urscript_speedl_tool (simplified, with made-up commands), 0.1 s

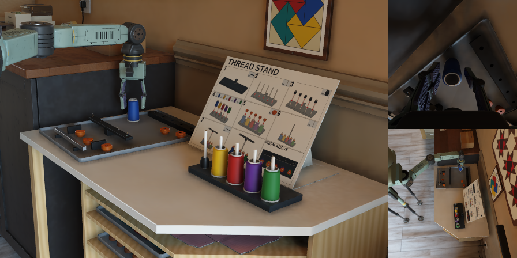R -201 474 1793, 0 100 0, 100 0 -5, 54. Base. Camera 538, 1 30 95, 100 -2 0

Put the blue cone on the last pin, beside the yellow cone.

speedl(in_tool([0.000, 0.000, 0.000, 0.03, -0.08, 0.00]), a=5)
rq_move(225)
set_base([0.000, 0.000, 0.00])
